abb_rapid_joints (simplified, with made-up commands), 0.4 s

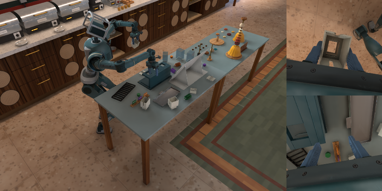R joints 111 43 -104 80 -84 93 -12, 551 -293 189, 10 -11 -99, 73 -67 15, 70. L joints 112 71 -96 111 102 -101 -4, 397 337 183, 0 -1 -100, -71 -71 0, 55. Torso joints 292. Base. Camera 416 -1933 1362, 2 75 -66, 100 -4 -2
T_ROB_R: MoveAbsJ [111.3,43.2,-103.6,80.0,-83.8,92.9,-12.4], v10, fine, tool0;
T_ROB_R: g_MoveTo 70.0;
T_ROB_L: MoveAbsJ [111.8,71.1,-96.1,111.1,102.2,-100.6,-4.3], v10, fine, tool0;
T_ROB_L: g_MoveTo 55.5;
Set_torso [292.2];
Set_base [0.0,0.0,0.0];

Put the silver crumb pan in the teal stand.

T_ROB_R: MoveAbsJ [109.0,41.9,-104.7,71.6,-86.9,90.0,14.7], v150, fine, tool0;
T_ROB_L: g_MoveTo 51.0;
